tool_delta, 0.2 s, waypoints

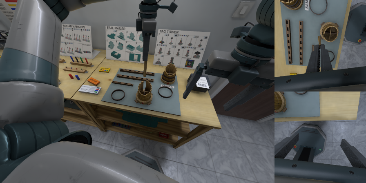R 249 275 193, 0 100 0, 93 0 -38, 128. L 40 245 437, -1 100 0, 2 0 -100, 4. Base. Camera 520, 0 76 65, 100 0 0

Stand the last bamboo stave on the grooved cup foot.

R500500500500500500500 L501504572500500504496 B500500500
